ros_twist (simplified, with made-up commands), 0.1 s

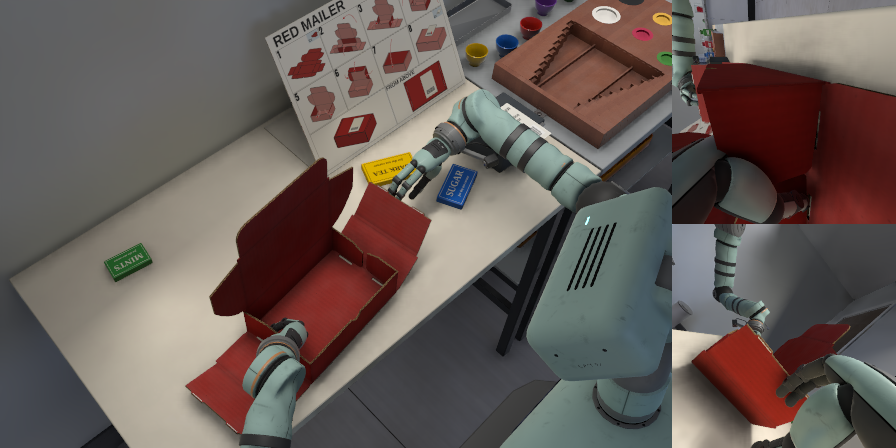R 559 -234 78, 8 62 -78, 0 79 62, 45, tips 12 10 104, 18 68 105, 4 69 105. L 536 116 17, 69 8 -72, -5 100 7, 0, tips 16 -29 105, 17 -39 104, 3 -38 103. Base. Camera 34 432 1116, 44 -41 -80, -69 -72 -1

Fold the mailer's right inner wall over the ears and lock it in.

right_twist: {linear: {x: -0.017, y: 0.148, z: 0.003}, angular: {x: 0.00, y: 0.00, z: 0.00}}
right_gripper: {position: 0.046}
right_thumb: {thumb_x: 0.000, thumb_y: 0.000, thumb_z: 0.000}
right_index: {index_x: 0.000, index_y: 0.000, index_z: 0.000}
right_middle: {middle_x: 0.000, middle_y: 0.000, middle_z: 0.000}
left_twist: {linear: {x: 0.000, y: 0.000, z: 0.000}, angular: {x: 0.00, y: 0.00, z: 0.00}}
left_gripper: {position: 0.000}
left_thumb: {thumb_x: 0.000, thumb_y: 0.000, thumb_z: 0.000}
left_index: {index_x: 0.000, index_y: 0.000, index_z: 0.000}
left_middle: {middle_x: 0.000, middle_y: 0.000, middle_z: 0.000}
cmd_vel: {linear: {x: 0.000, y: 0.000}, angular: {z: 0.00}}
